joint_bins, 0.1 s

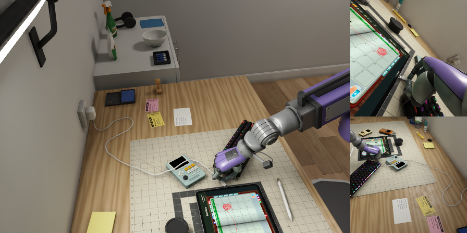R joints -58 76 31 -16 -37 19, 391 517 8, 9 0 -100, 67 74 6, 0, tips 18 41 103, 20 53 102, 7 33 74, -8 29 67, -18 31 59. Torso joints 566. Camera 56 1143 821, 52 -61 -60, -78 -62 -5

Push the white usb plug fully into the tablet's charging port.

131 130 131 145 125 102 0 127 126 129 128 129 129 129 127 125 128 130 131 128 128 127 128
